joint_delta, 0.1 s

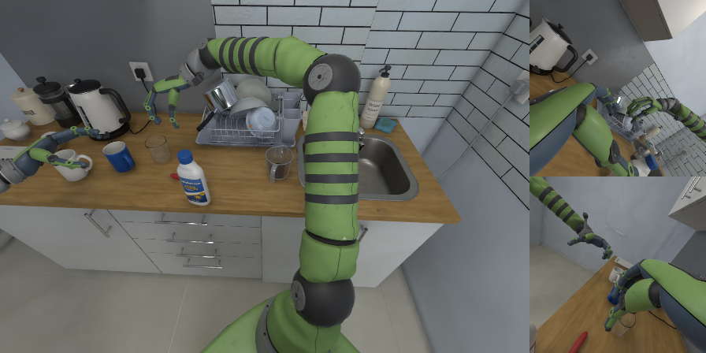R joints 27 26 30 79 19 54 -64, 697 -242 1083, 6 31 -95, 61 74 29, 39, tips 15 14 147, 23 68 144, 6 68 144. L joints -3 47 1 72 -106 -71 146, 695 -22 1097, -52 -85 -11, -85 53 -7, 104, tips 15 19 143, 23 -100 144, 6 -100 144. Torso joints 369. Camera 33 -55 1483, 51 -46 -73, -67 -74 0

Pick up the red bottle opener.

R478550504467445561429501t500500500i500500500m500500500 L489531491457473485514499t500499500i500500500m500500500
